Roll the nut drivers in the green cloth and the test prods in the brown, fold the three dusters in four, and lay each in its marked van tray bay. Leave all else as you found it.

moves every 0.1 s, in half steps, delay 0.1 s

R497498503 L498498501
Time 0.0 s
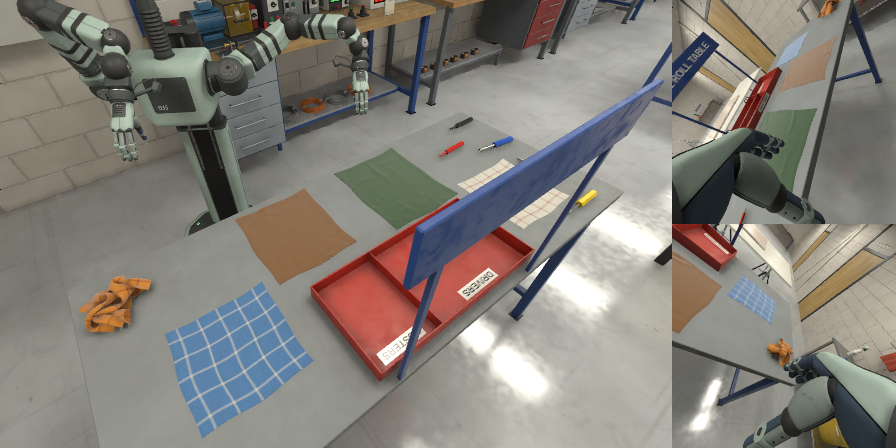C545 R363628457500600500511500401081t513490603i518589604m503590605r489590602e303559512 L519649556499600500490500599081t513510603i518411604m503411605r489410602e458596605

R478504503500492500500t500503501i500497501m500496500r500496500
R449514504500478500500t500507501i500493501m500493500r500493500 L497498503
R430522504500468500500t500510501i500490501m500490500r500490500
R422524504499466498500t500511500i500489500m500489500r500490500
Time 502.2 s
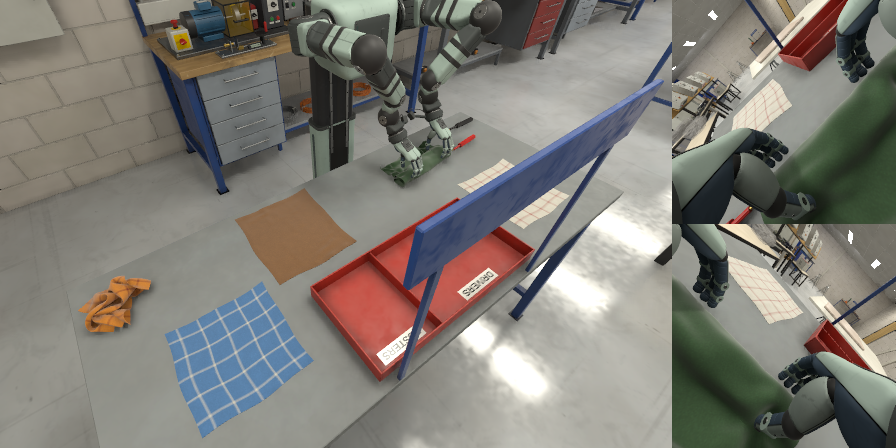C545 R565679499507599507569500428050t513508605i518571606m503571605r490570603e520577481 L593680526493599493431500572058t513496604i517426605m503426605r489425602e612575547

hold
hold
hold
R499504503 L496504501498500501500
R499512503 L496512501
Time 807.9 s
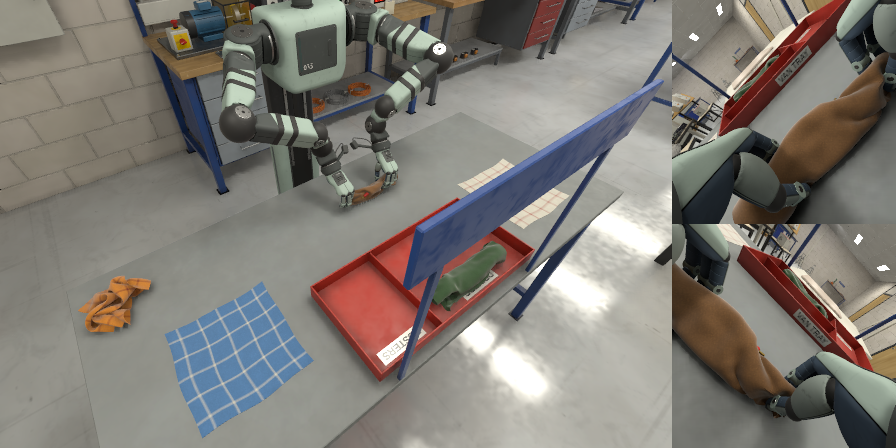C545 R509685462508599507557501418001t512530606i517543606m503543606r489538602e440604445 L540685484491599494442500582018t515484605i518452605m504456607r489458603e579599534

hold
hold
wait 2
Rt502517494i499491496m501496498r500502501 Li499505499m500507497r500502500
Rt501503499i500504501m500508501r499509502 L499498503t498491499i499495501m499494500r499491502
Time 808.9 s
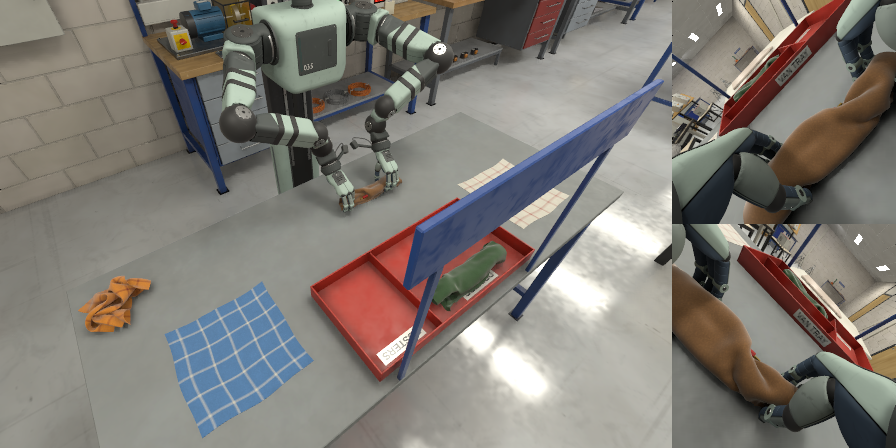C545 R509685462508599507557501418053t513507606i518572608m503573607r488572604e440604445 L540685484491599494443500582055t513496605i518426606m503430606r488429604e579599534

Rt500493499r502507499 Lt500504499i500495499m500492499r502492498
R500496500
Rr501502499
R499498503 Lr500499500
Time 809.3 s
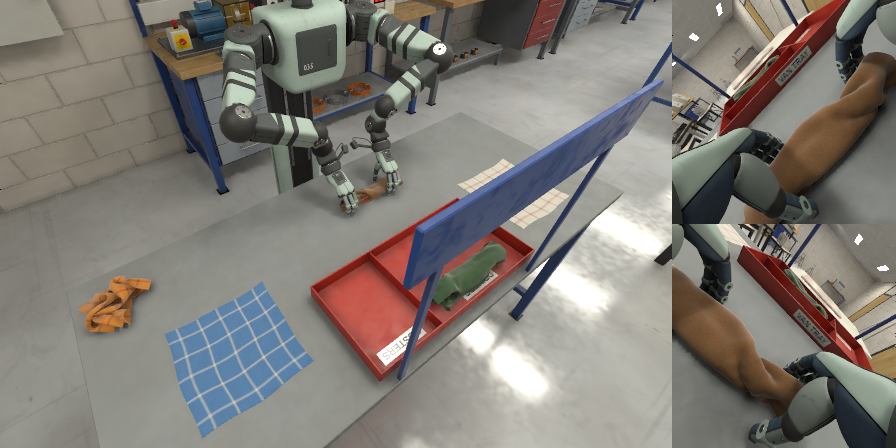C545 R509684462508599507557501418066t513500605i518579606m503579605r489579603e440604445 L540685484491599494442500582065t513500604i518421605m503422606r490421602e579599534

hold
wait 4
R501494502 L498492501
R501490502 L499486503
R499488503 L499484503
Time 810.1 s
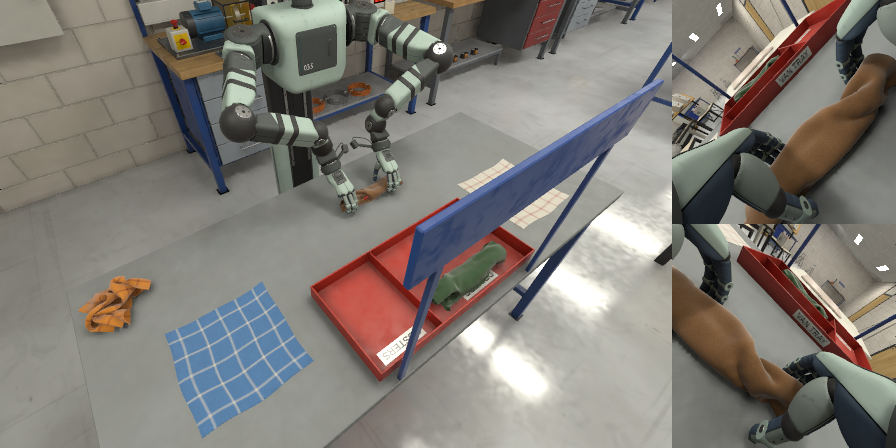C545 R509683462508599507557501418067t513499605i518579606m504579605r489579602e440603445 L540683484491599494442500582066t512500604i518421605m503422605r490421602e579598533

R499488503 L499486503
L498490501
hold
hold
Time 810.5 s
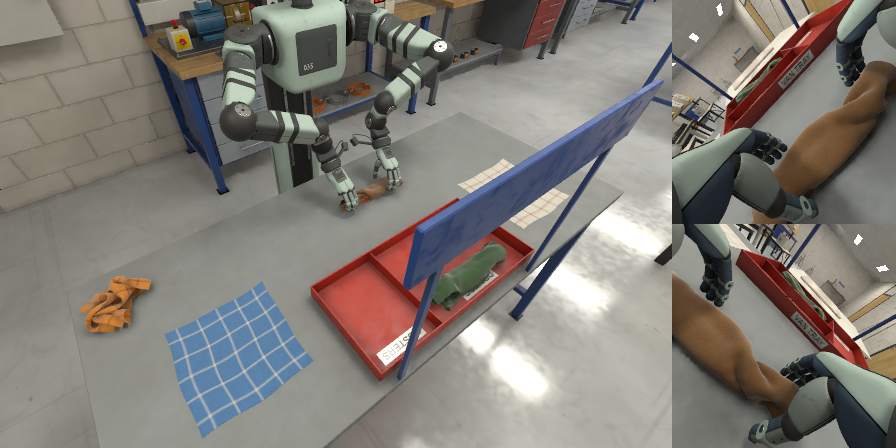C545 R509682462508599507557501418067t513499605i518579606m504579605r489579602e440603445 L540682484491599494442500582066t512500604i518421605m503422605r490421602e579597533

R503500495 L500504500
R506500492 L500508500
R504500494
hold
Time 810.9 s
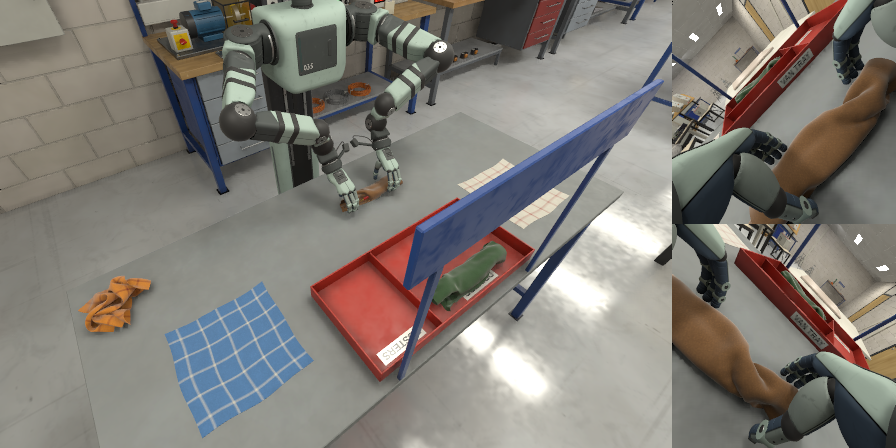C545 R510682461508599507557501418067t513499605i518579606m504579605r489579602e440602445 L540683484491599494442500582066t512500604i518421605m503422605r490421602e579598533

L499500503
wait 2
Rt500501500m500498500r500498500 Lt500497500i500503500m500501500r500502500
R498498501t500505500i500496500m500495500r500494500 Lt500494500i500506500m500505500r500505500
Lt500494500i500506500
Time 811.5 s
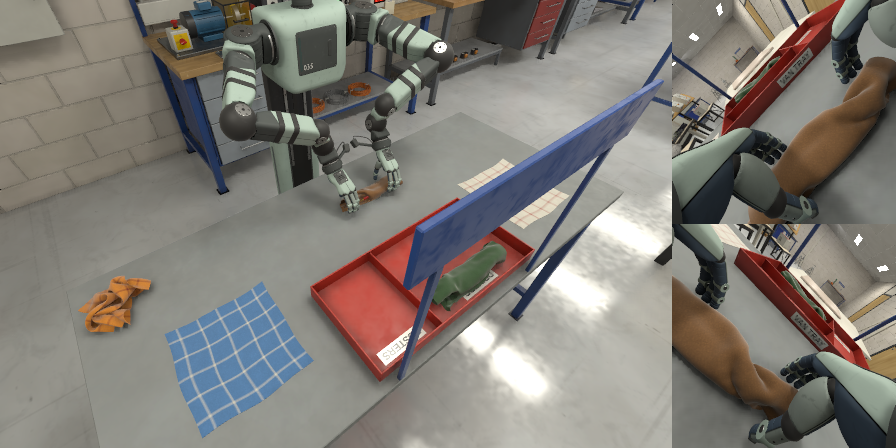C545 R510682461508599507557501418066t513500605i518579606m504578605r489579602e440602445 L540683484491599494442500582065t513499604i518422605m503422605r490421602e579598533

Rt500505500m500495500r500494500 Lt500494500i500506500m500505500r500505500
Rt500505500i500496500m500495500r500495500 Lt500495500i500506500m500505500r500505500
Rm500495500r500495500 Lt500495500i500506500m500505500r500505500
Rt500504500i500496500m500495500r500495500 Lt500495500i500506500m500505500r500505500
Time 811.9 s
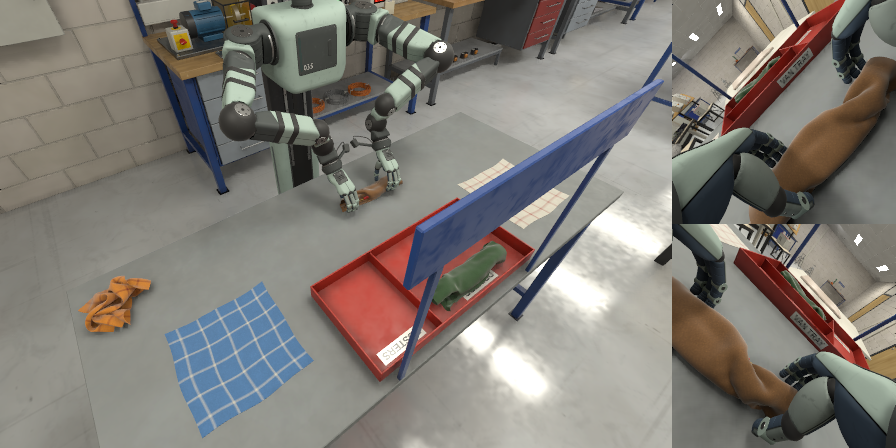C545 R510682460508599507557501418054t513506605i518574606m504571605r489571602e440602444 L540683484491599494442500582049t513492604i518430605m503429606r490428602e579598533

Rt500504500i500496500m500495500r500495500 Lt500495500i500505500m500505500r500505500
Rt500504500i500496500m500495500r500495500 Li500505500m500505500r500505500
Rt500504500i500496500m500495500r500495500 Lt500496500i500505500m500506500r500505500
Rt500504500i500496500m500495500r500495500 Lt500496500m500506500r500505500
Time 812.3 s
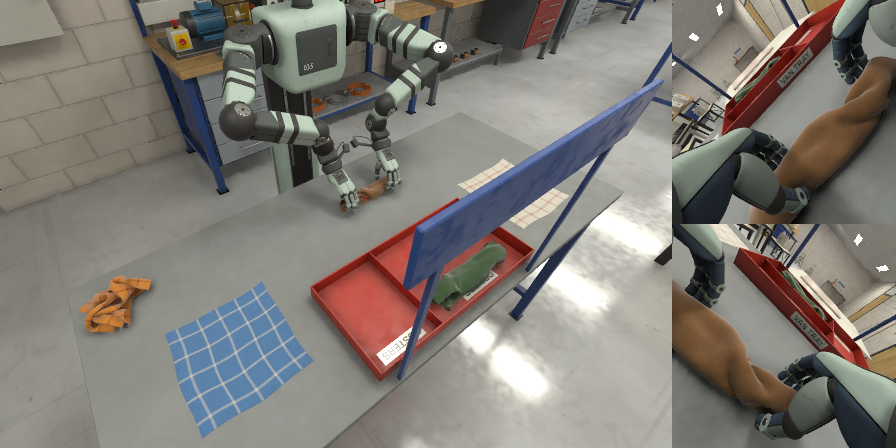C545 R510682460508599507557501418045t513510605i518569606m504566605r489566602e440602444 L540683484491599494442500582040t513487604i518435605m503434606r490434602e579598533

Rt500504500i500495500m500495500r500495500 Li500505500m500506500r500505500
Rt500504500i500495500m500495500r500495500 Lt500495500m500506499r500505500
Rt500504500i500494500m500495500r500495500 Li500505500m500506499r500505500
Rt500504500i500494500m500495500r500495500 Lt500499500i500505500m500507499r500505500
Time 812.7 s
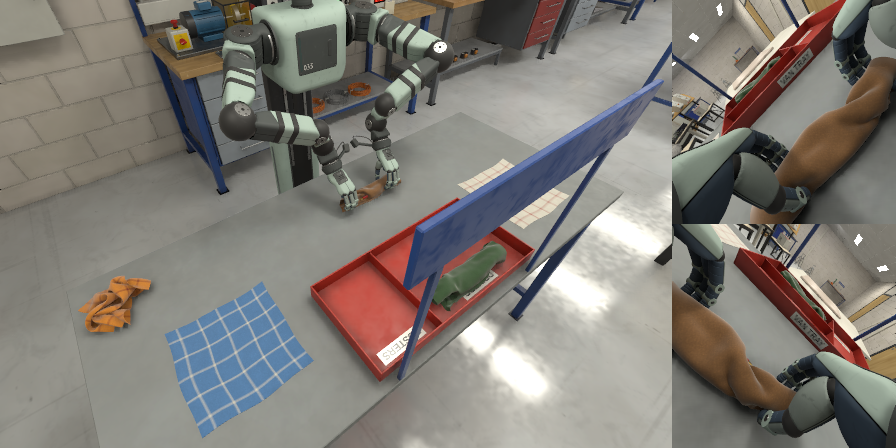C545 R510682460508599507557501418034t513515605i518563606m504559605r489559602e440602445 L540683484491599494442500582036t513487605i518438605m503439606r490440602e579598533

Rt500505500i500494500m500495500r500495500 Li500505500r500505500
Rt500505500i500494500m500495500r500495500 Li500506500m500506500r500505500
Rt500505500i500494500m500495500r500495500 Lt500498500i500506500m500506500r500505500
Rt500505500i500493500m500495500r500495500 Li500507499m500507499r500506500
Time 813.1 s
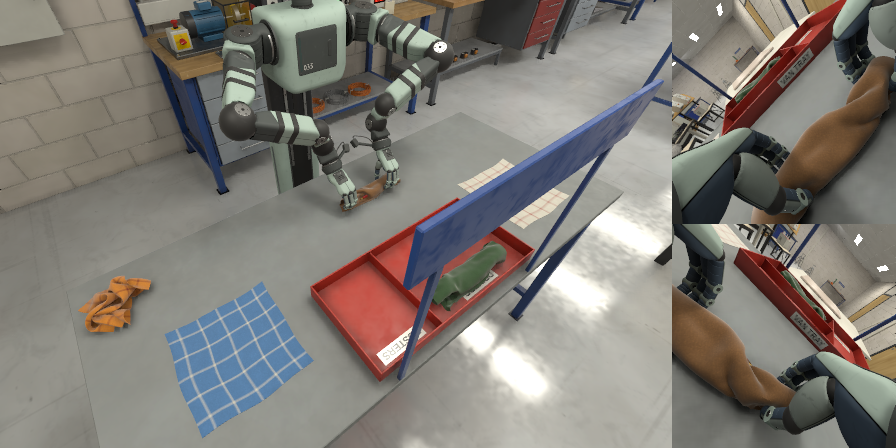C545 R510682460508599507557501418023t513519605i518557606m504554605r489553602e440602445 L540683484491599494442500582036t513490605i518441606m503443606r490445602e579598533

Rt500505500i500493500m500495500r500495500 Lt499497500i500508500m501508499r500506499
Rt500505500i500493500m500495500r500495500 Lt499497500i500508500m501508499r500506499
Rt500505500i500493500m500495500r500495500 Lt499498500i500508499m500507499r500506499
Rt499506500i500493500m500494500r500495500 Lt499498500i500510499m500508499r500506500
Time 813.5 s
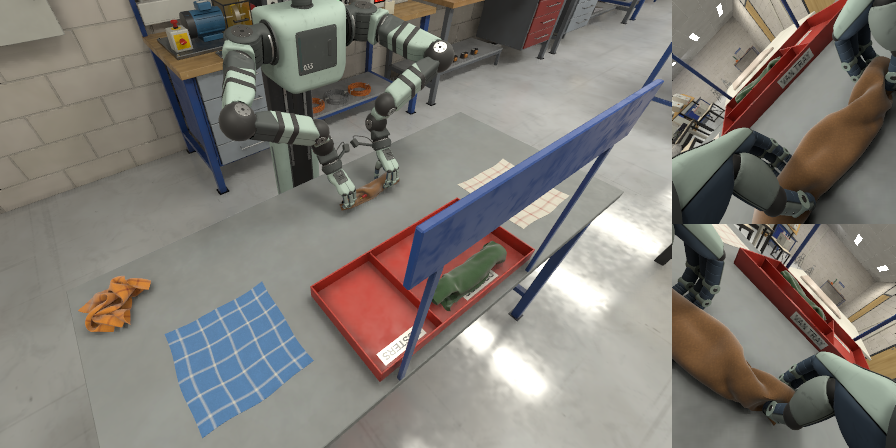C545 R510682460508599507557501418011t513525605i518549606m504548606r489547602e440602445 L540683484491599494442500582035t513495605i518446607m503447607r490450602e579598533

Rt499506500i500493499m500494500r500495500 Lt499498500i500505499m500508499r500505500
Rt500506500i500493498m500494500r500495500 Lt499498500m500508499r500506500
Rt500507499m500494499r500495500 Lt499497500m500509498r500506499
Rt500505499i500497499m500498499 Lt499494501i500505499m500504498r500506499
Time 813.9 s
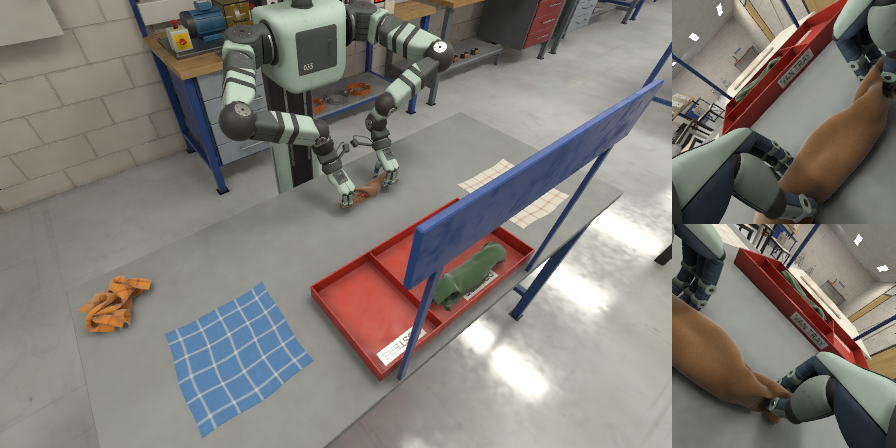C545 R510682460508599507557501418001t512529605i518543606m504542606r489542602e440602445 L540683484491599494442500582035t513500604i518451606m503453607r489455603e579598533

Rt501512497i499493498m500496498 Lt499487501i499508498m501505497
Rt502518494i498490496m500494497 Lt499481499i499511496m501506496
Rt502521492i498488495m501493496 Lt500478499i499511496
Rm501493496
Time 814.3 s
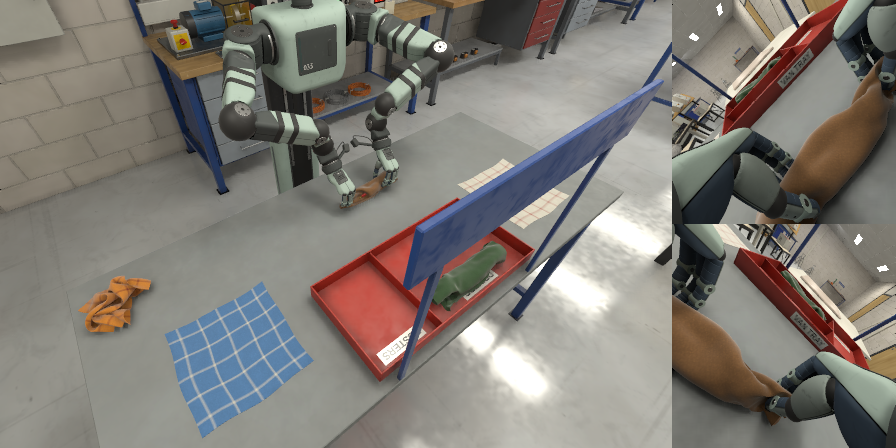C545 R510682460508599507557501418000t512529606i518542606m503542607r489538602e440602445 L540683484491599494442500582033t514500605i518454606m503455606r489458603e579597533

Lm501505497
Lt499479499i499511496m501506498r501503499
Li499512496
hold
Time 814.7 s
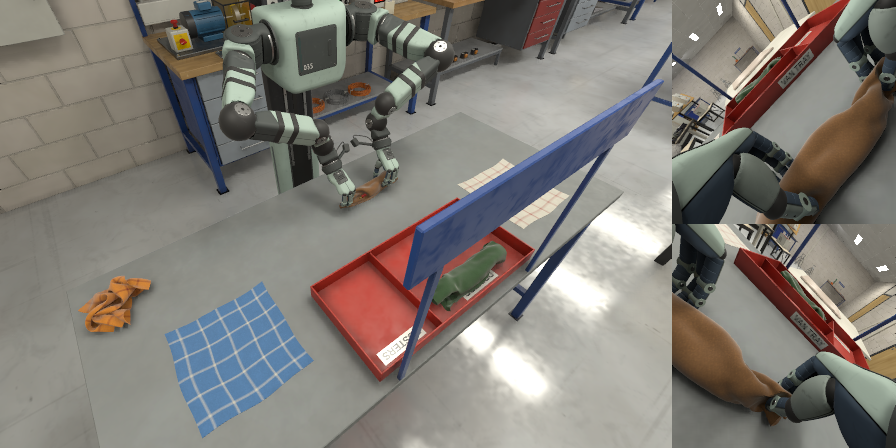C545 R510682460508599507557501418000t512529605i517542605m503542606r489538602e440602445 L540682484491599494442500582031t514499604i517454606m504456606r489459603e579597534

Lt499478499m500506497
Lm500507497
hold
Li499512495
hold
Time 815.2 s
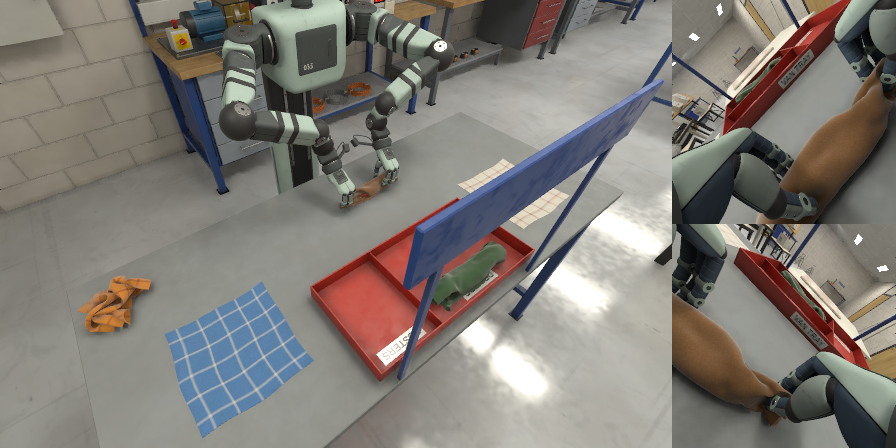C545 R510682460508599507557501418000t512529605i517542605m503542606r489538602e440602445 L540682483491599494442500582030t514499604i517455606m503457606r489459603e579597534

hold
hold
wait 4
R499492503 L497498505
R499484503 L496492506
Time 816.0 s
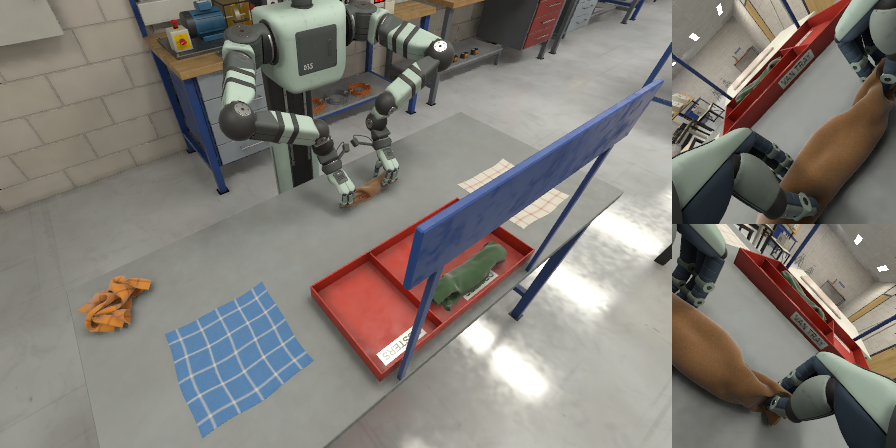C545 R510682460508599507557501418000t512529605i517542605m503542606r489538602e440602444 L540681484491599494442500582027t514497605i517456605m503458605r490460603e579597533

R501478502 L497488505t500477497i500513495m501508497
R499480503 L499490504t500483497
R501480502 L496486501t500492498i499505498m500503500
R501480502 L496480501t500492499
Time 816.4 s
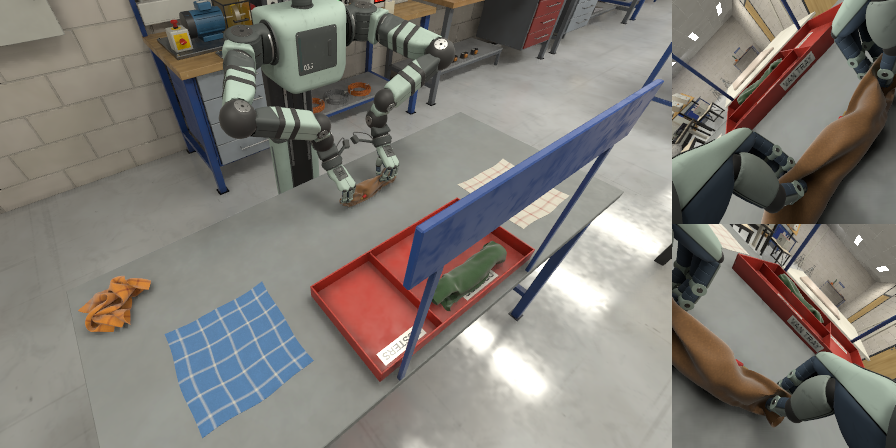C545 R510678460508599507557501418000t512530605i517542606m503542606r489538602e441600444 L540679484491599494442500582002t514480603i519466602m504464603r490461602e579596533

R499478503 L497480503t500489498
R499480503 L499482504t499491499i499503499
R499488504 L499488503t499496500i500501500m501500500
hold
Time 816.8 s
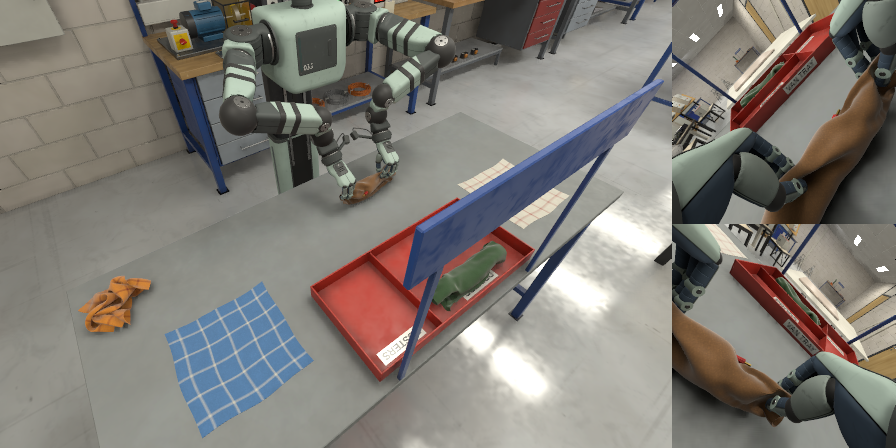C545 R510674461508599507557501418000t512530605i517542606m503542606r489538602e442598444 L540676484491599494442500582003t514479604i517464603m503464605r490461602e579593532

Lt499496499
Lm500501499
hold
hold
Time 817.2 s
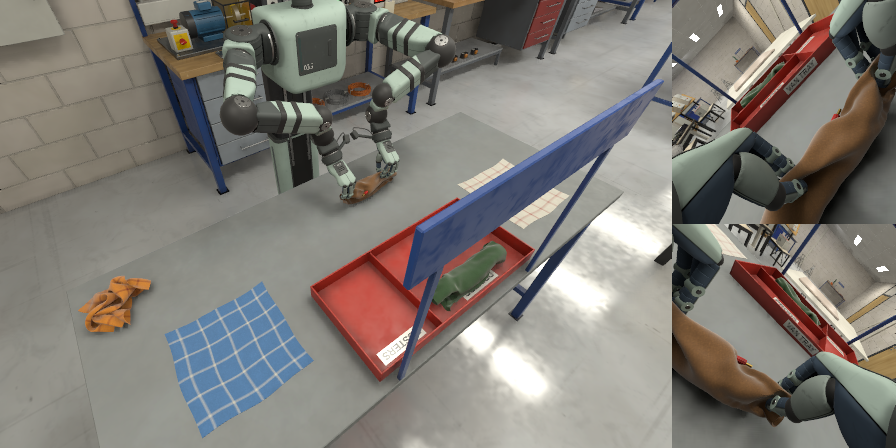C545 R510674461508599507557501418000t512530605i517542606m503542606r489538602e442598444 L540676484491599494442500582004t514480604i517464603m504463605r490461602e579593532

hold
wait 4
R501492502t503525489i499485493m501491495 L499490503t500493498i500503498m500502499
R501486502t503527489i499484493 L497484503t500492498i500504498
R499484503 L496482501
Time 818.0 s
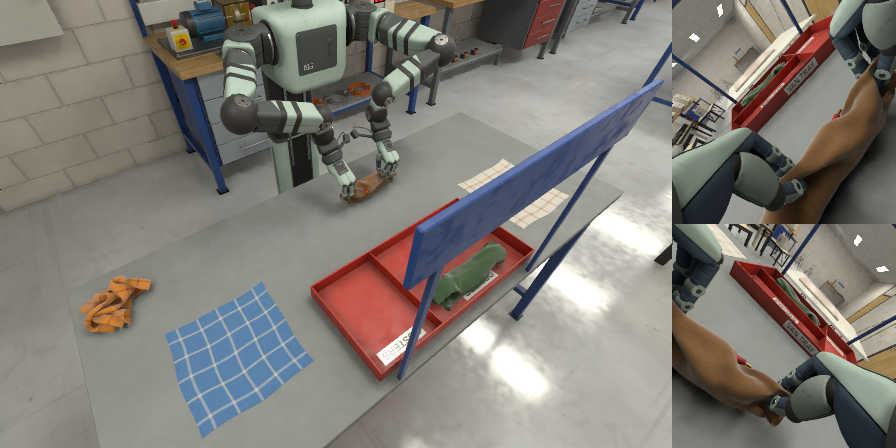C545 R510673460508599507557501418000t512530605i518542606m505542606r489538602e442597444 L540674484491599494442500582003t514479604i518464603m504463605r490461602e579593532

R497486503e494500500 L498482501e499496498
R499486503t503527488e497500497 L498480501
R499488503 L499482503i498503499
R501486502 L498482501
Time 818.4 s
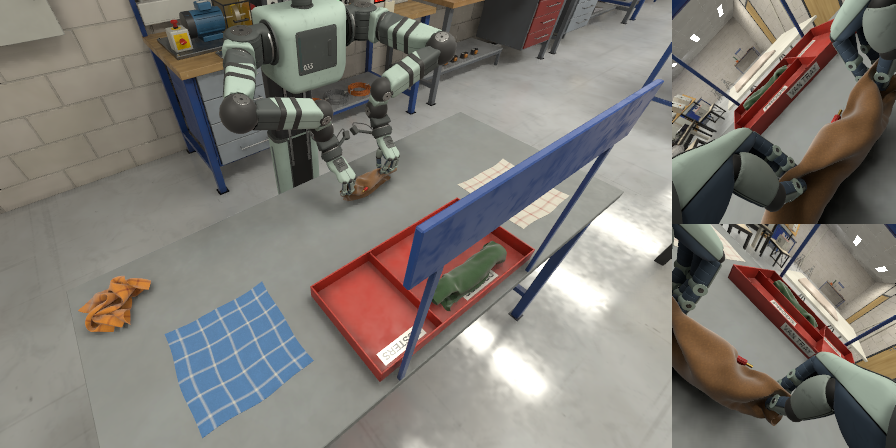C545 R510671460508599507557501418000t513530605i518542606m506542606r489538602e442596444 L540671484491599494442500582002t514479604i519464603m504463605r490461602e579591532

R501486502 L498482501e496476493
R501484502499500498500 L496482501e492470490
R499484503 L496482501e495472491
R497486503 L497482503e496474493
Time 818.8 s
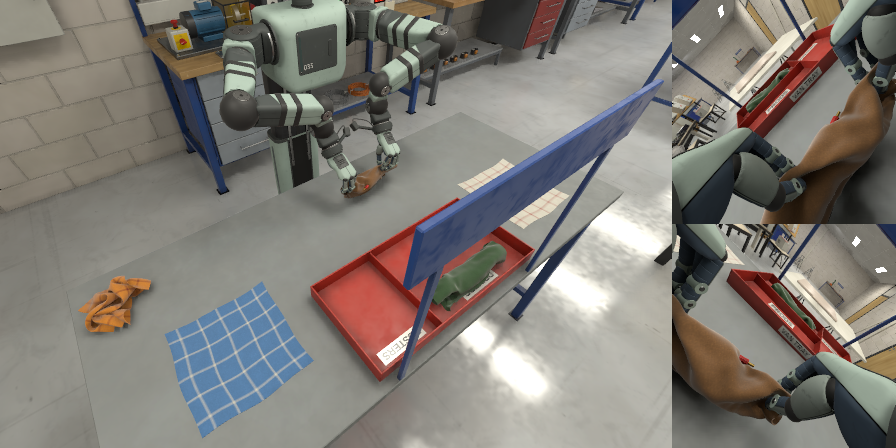C545 R510667460509599507557500418000t513530605i518542606m506542606r489538602e443594443 L540667484491599494442500582002t514478604i517464603m504463605r490461602e578585530

R499486503e504482499 L499482503e494474496
Re503486497 L499488503
hold
hold
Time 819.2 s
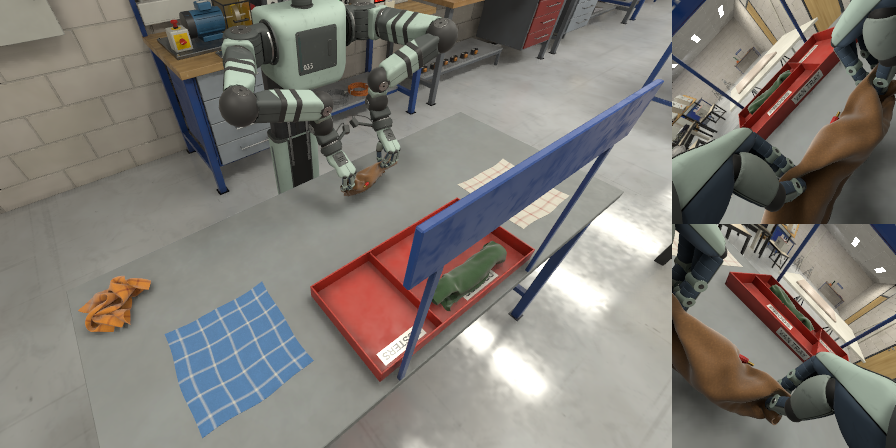C545 R510666460509599507557501418000t513530605i518542606m506542606r489538602e443592443 L539665484491599494442500582002t514478604i517464603m504463605r490461602e577581529

hold
hold
hold
hold
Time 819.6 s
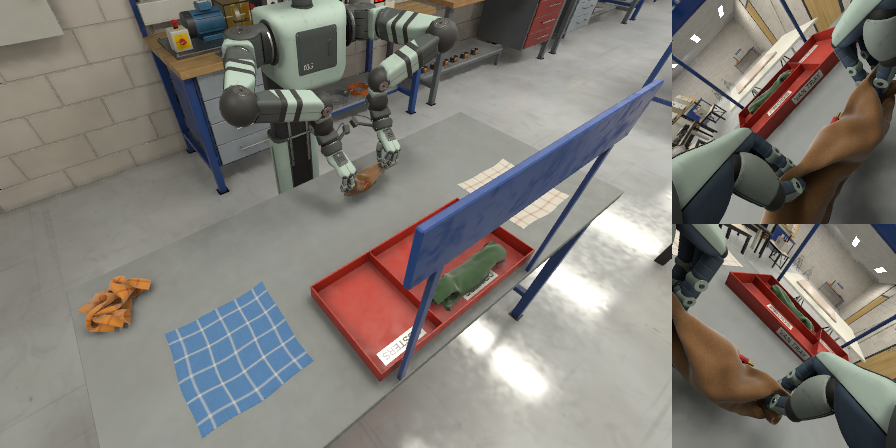C545 R510666460509599507557501418000t513530605i518542606m506542606r489538602e443592443 L540665484491599494442500582002t514478604i517464603m504463605r490461602e577581529

hold
hold
hold
hold
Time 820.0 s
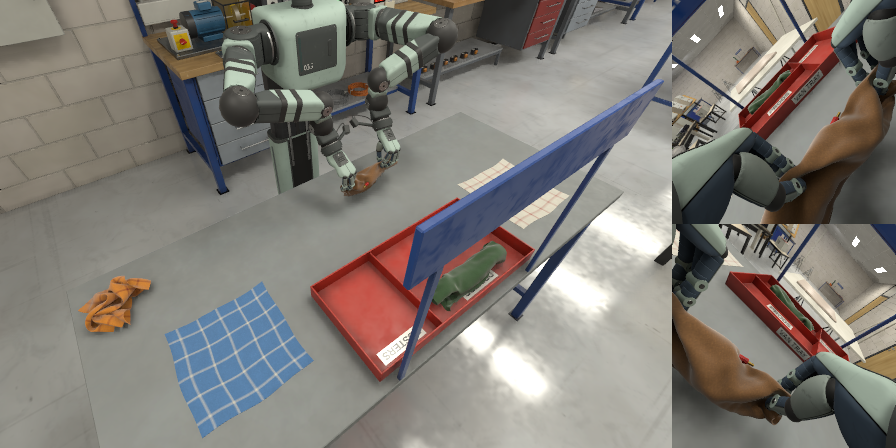C545 R510666460509599507557501418000t513530605i518542606m506542606r489538602e443592443 L540665484491599494442500582002t514478604i517464603m504463605r490461602e577581529

hold
hold
hold
hold
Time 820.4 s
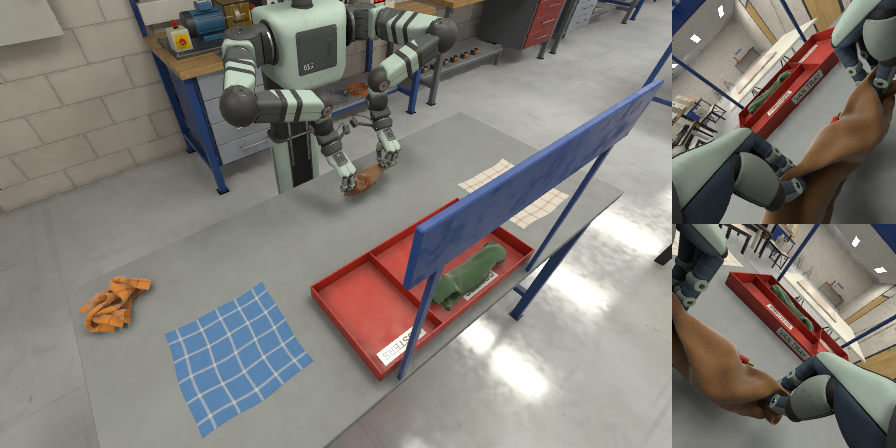C545 R510666460509599507557501418000t513530605i518542606m506542606r489538602e443592443 L539665484491599494442500582002t514478604i517464603m504463605r490461602e577581529

hold
L499500503
R501502502503500501500 L500504500503502501500
R501508502505500503500 L500506500
R500510500505500503500 L502508499503500503500
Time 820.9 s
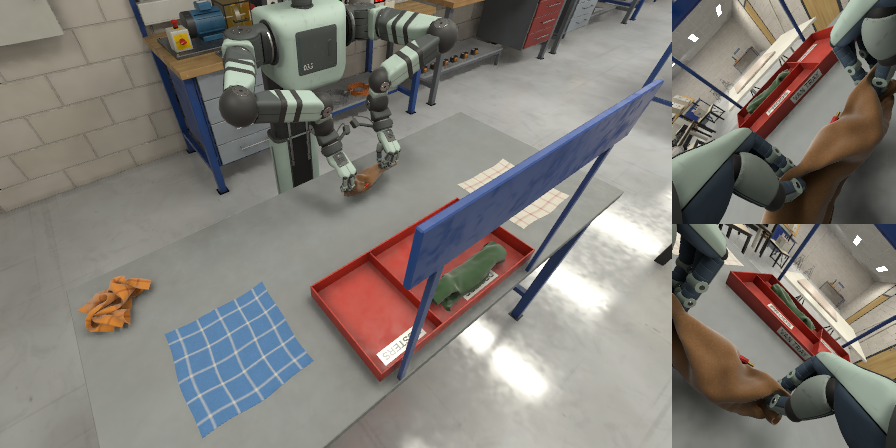C545 R510666460508599508557502418000t513530605i518542606m506542606r489538602e443592443 L540665483491599495443499582002t514478604i517464603m504463605r490461602e577582529

R500510500503500503500 L502510499505500503500
R500510500503500503500 L500510500505500503500
R500510500505500503500 L500510500505500503500
R500510500505500503500 L500510500505500503500
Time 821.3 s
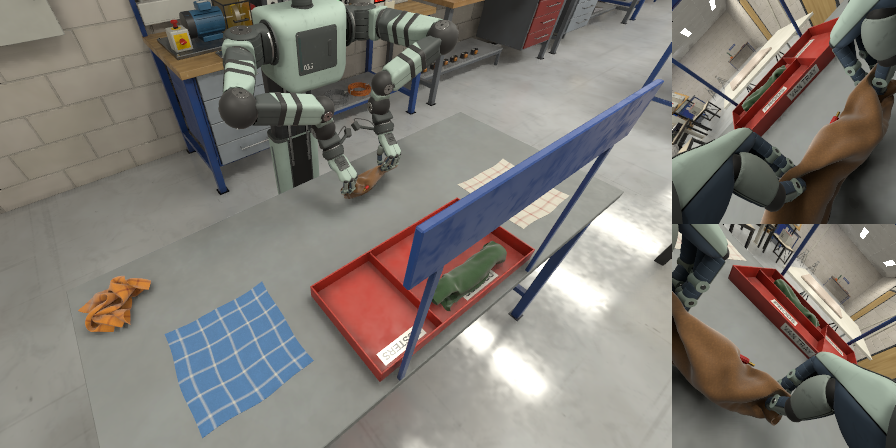C545 R510669460506599511557506418000t513530605i518542606m506542606r489538602e443593443 L540668483489599498443495582002t514478604i517464603m504463605r490461602e578583530

R502510499505500503500 L500508500504500505500
R501508497503500503500 L501506497503500503500
R503504497503500501500 L504504494
R504504494503500501500 L504504494503500501500
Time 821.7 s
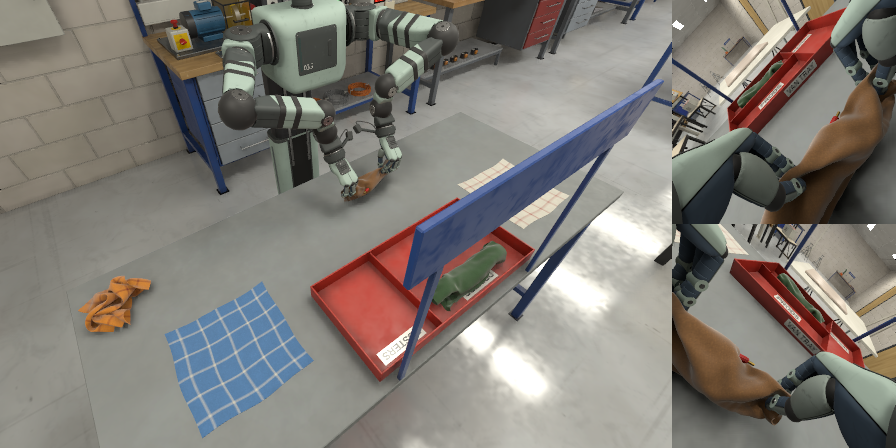C545 R511671459504599514557510419000t513530605i518542606m506542606r489538602e442594443 L540670482487599501443491582002t514478604i517464603m504463605r490461602e579584531

R504504492 L504504494
R504504494503500501500 L504504492501500502500
R504506494 L504504494501500502500
R504506494501500502500 L504504494503500501500
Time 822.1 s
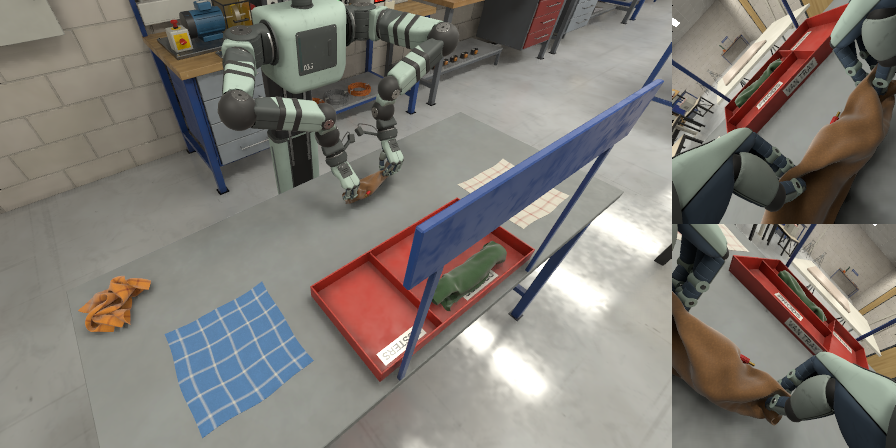C545 R512673457503599516557512419000t513530605i518542606m506542606r489538602e442594443 L542671480485599502443489582002t514478604i517464603m504463605r490461602e579585532

R504504494501500502500 L504504494503500501500
R504504494503500501500 L504504494503500501500
R504504494503500501500 L504504494
R504504494503500501500 L504504492501500502500
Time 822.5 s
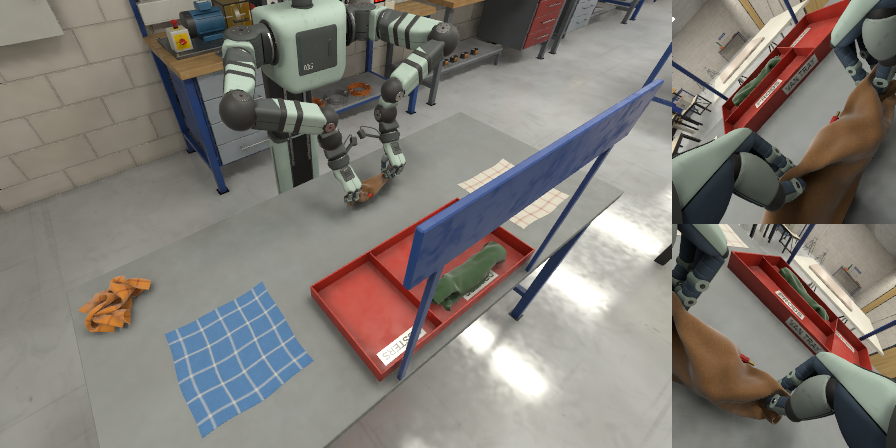C545 R513674456501598518557514419000t513530605i518542606m506542606r489538602e443594443 L543672479484599504443487581002t514478604i517464603m504463605r490461602e579585532

R504504494 L504504492
R506502494 L506502494
R506502494 L506502494
R504502494 L506502494
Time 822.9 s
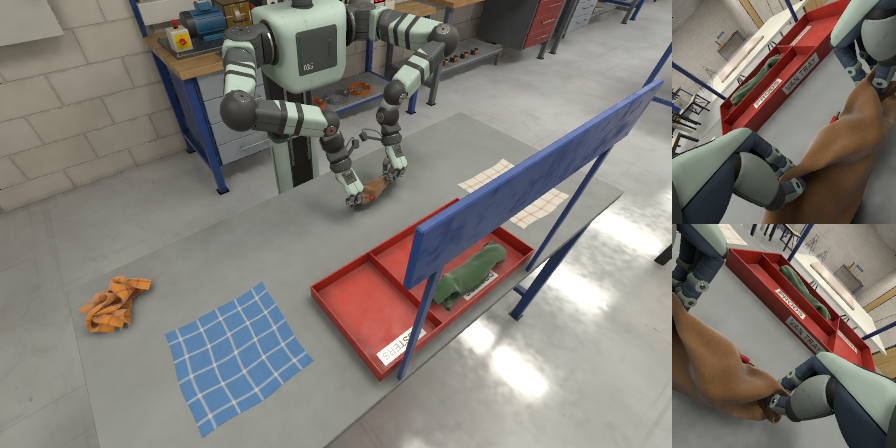C545 R515675454501598518557515419000t513530605i518542606m506542606r489538602e443595443 L544674476484599505443487581002t514478604i517464603m504463605r490461602e580586532

R504502492 L504502494
R504502492 L504500492
R504502494 L504500492
R504502494 L504500492
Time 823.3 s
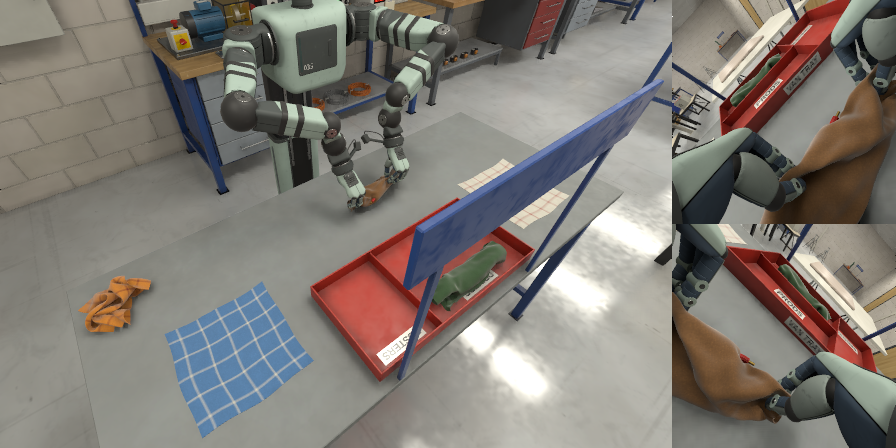C545 R516676452501598518557515419000t513530605i518542606m506542606r489538602e443595443 L545674475484599505443487581002t514478604i517464603m504463605r490461602e579586532

R506502492 L504502492
R506502492 L506502494
R504502494 L504502494
R504500494 L504502492e498510501
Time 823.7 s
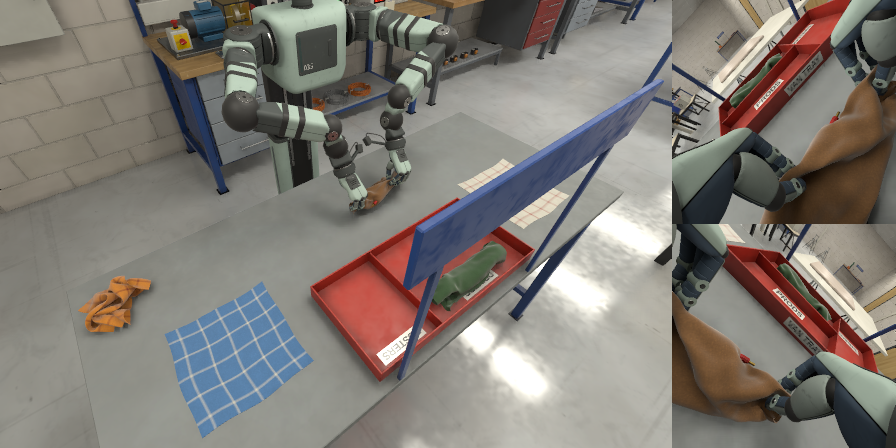C545 R517677450501598518557514419000t513530605i518542606m506542606r489538602e444595444 L547675473484599505444487581002t514478604i517464603m504463605r490461602e579587532

R504500492e503508503 L504502492
R504502492 L506502494
R504502492 L506502494
R506502494 L506500494499500498500
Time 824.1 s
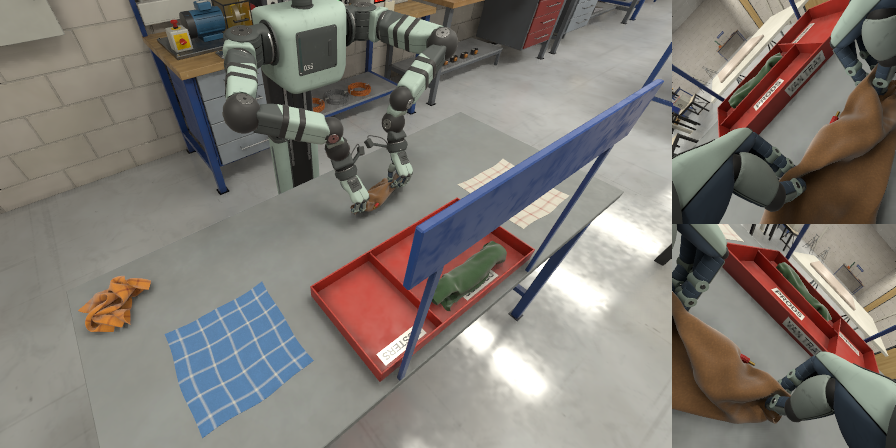C545 R518677448501598518557515419000t513530605i518542606m506542606r489538602e444596444 L548676471484599505443487581002t514478604i517464603m504463605r490461602e579588532

R506502494497500499500 L504502494
R504504494 L504502492
R504504494 L504502492497500499500
R504502494497500499500 L503502495
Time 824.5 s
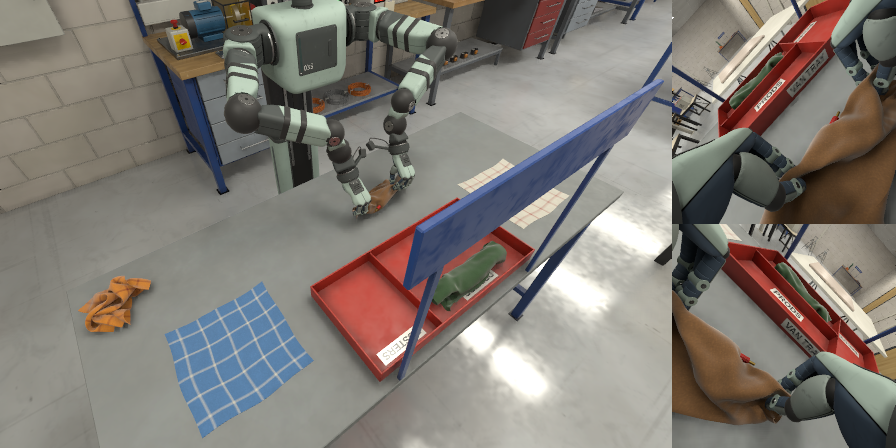C545 R520678446502598517557513419000t513530605i518542606m506542606r489538602e445597444 L550677469485599504443488582002t514478604i517464603m504463605r490461602e579588531

R504502494 L504502494
R504502494 L504502492
R504502492 L504502492497500499500
R504502492497500499500 L504502494
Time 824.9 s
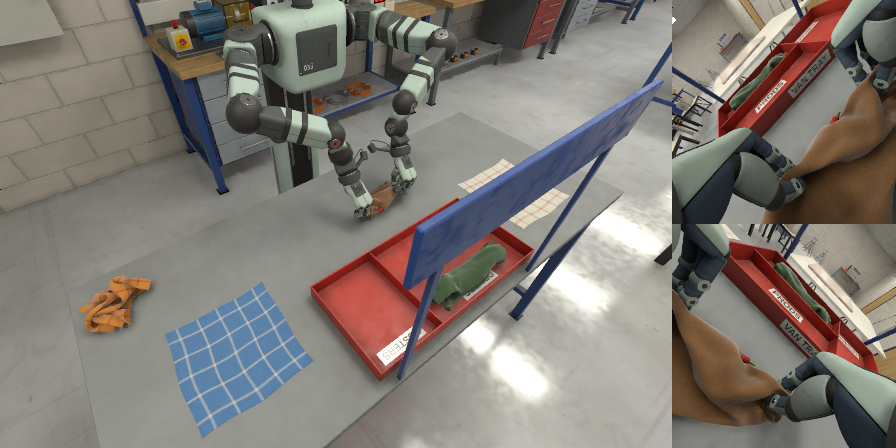C545 R521679444502599516557512419000t513530605i518542606m506542606r489538602e446597444 L551677467485599503443489582002t514478604i517464603m504463605r490461602e578589531

R504502494 L504502494
hold
hold
hold
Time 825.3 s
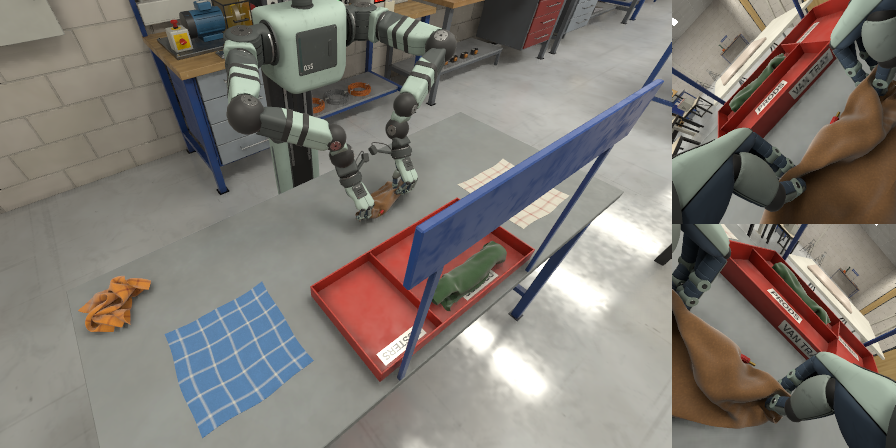C545 R522680443502599515557511419000t513530605i518542606m506542606r489538602e446597444 L551678466485599503443490582002t514478604i517464603m504463605r490461602e578589530

hold
R500500500 L501500502
R501502497 L502502499
R503504495 L502504499
R504504494 L501504497
R504504494 L501504497
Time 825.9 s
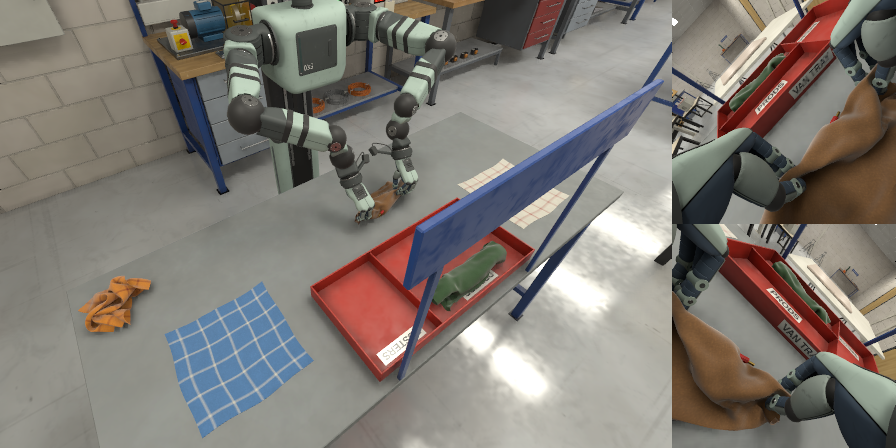C545 R522680442503599515557511419000t513530605i518542606m506542606r489538602e447598444 L552679465485599503443489582002t514478604i517464603m504463605r490461602e578590530

R504504494 L502504499
R503504497 L500504500
hold
hold
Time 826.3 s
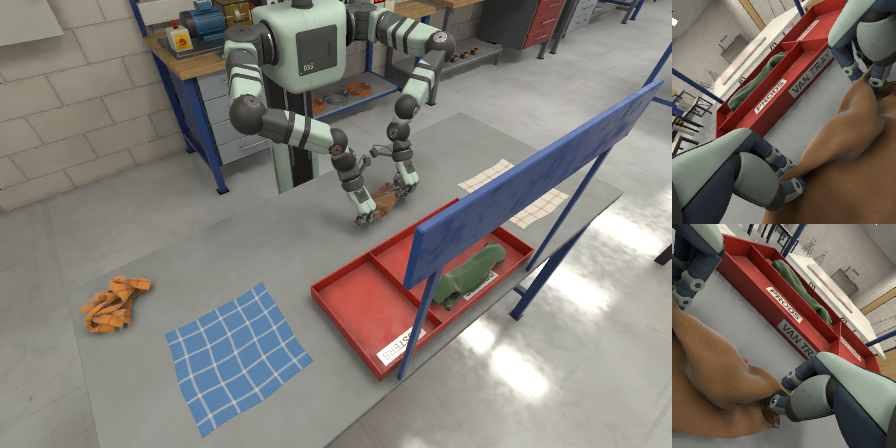C545 R523682441502599516557511419000t513530605i518542606m506542606r489538602e447598445 L552680465485599503443489582002t514478603i517464603m504463605r490461602e578590530

hold
Rt502525489i498486493m498492495r500501500 Lt500495499i500503499m500501499r499499500
Rt501512495i499497498m497501498r499510501 L501500502t499499500i501493502m499492501r499492501
Rt500494499i500512501m497515500r499516501 Lt499504501i501479503m499482502r499483502
Rt500484499i499519499m499519499r499523500 Lt499507501i501474502m500477501r500478500
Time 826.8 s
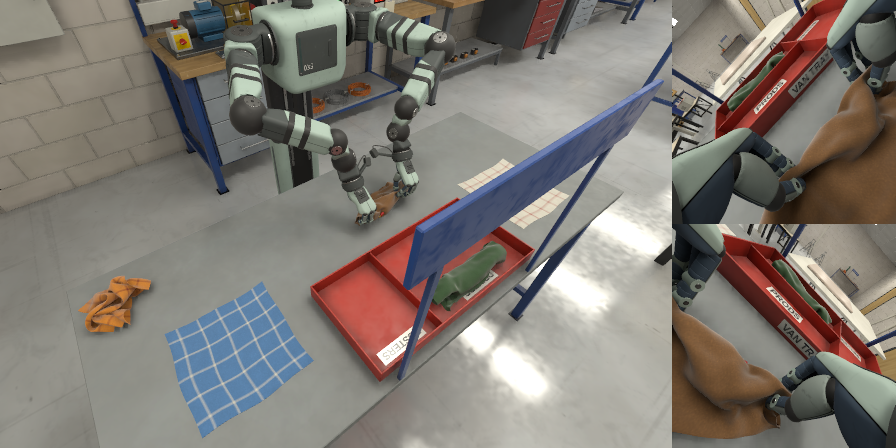C545 R523682441503599515557511419001t513531605i518544606m505544606r489543603e447598445 L552680465485599503443489582004t513477603i517461604m503459605r489457602e578591530

Rt500482500i499519499m499518499r500518500 Lt499507501i500480500m501484500
Rt500487500i500513499r501510499 Li500488499m501489499r501491499
Rt500495500i500505500r501504499 Lt500502500r501495500
Rt500499500m500501500
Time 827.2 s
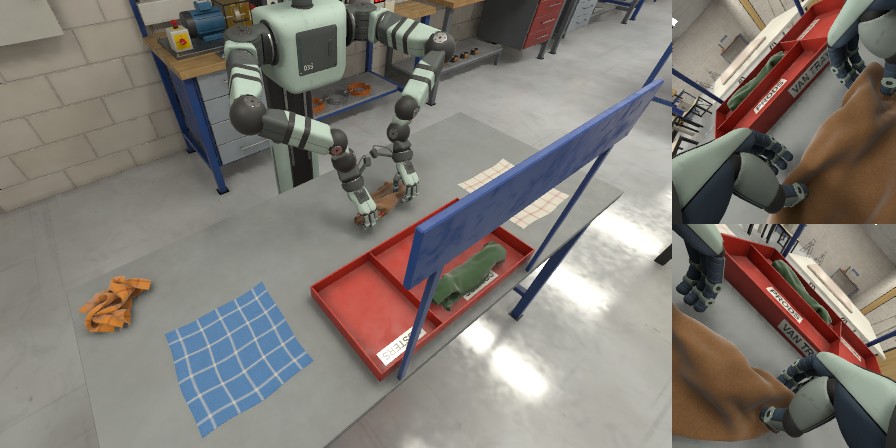C545 R523682441503599515557511419034t513516604i517563605m503563605r489562603e447598445 L552680465485599503443489582032t512484605i518438606m504440606r489439602e578591530

Lr500498500
hold
hold
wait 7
R498488501 L497488503
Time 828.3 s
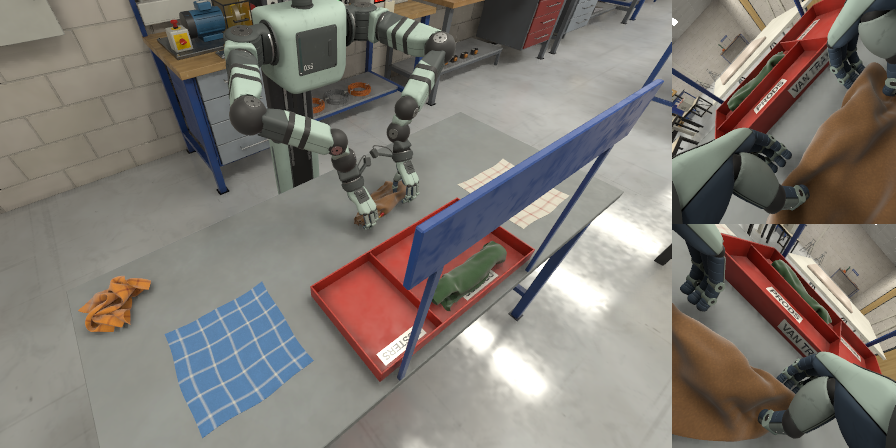C545 R523682441503599515557511419037t513514604i517564605m503564605r489564602e447598445 L552680465485599503443489582036t513485604i518436605m504437605r490436602e578591530

R496476501 L497478505
R496470501 L497474505
R495472504 L496474506
R496472501 L496472506
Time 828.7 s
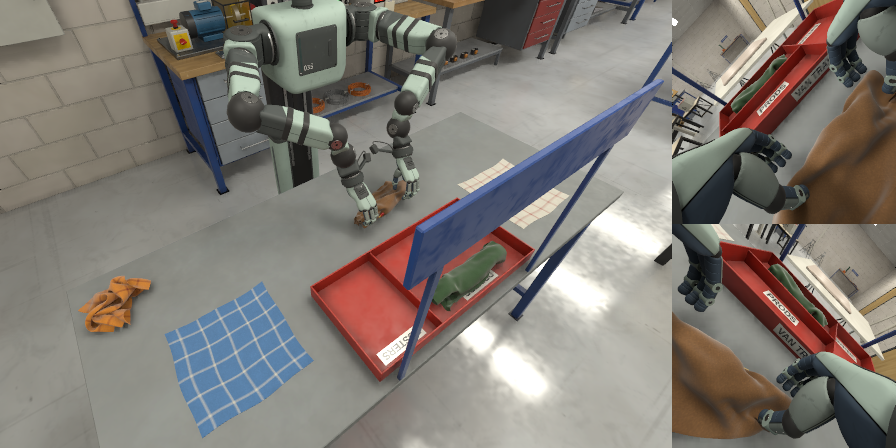C545 R523677440503599515557511419037t513514604i517564605m503564605r489564602e447596444 L552676465485599502443490582036t513485604i518436605m504437605r490436602e578588530

R495474504500498500500e493494498 L497476505499502498500
R493482504500486500500 L496484508499510498500
R491490505497472499500 L495492512497518499500
R490492503495464497500 L496494514497522497500
